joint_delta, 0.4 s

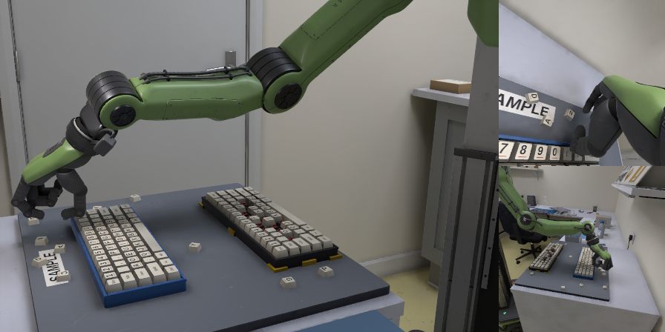R joints 30 33 59 -65 33, 565 -543 47, -12 -13 -98, 68 -73 2, 13, tips 17 27 107, 17 67 108, 6 43 74, -10 40 66. Torso joints 790. Base. Camera 994 187 364, -75 -60 -28, -62 78 1

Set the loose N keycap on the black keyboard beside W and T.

R528499442544485501t500500500i500500500m500500499r500500500 B500500500
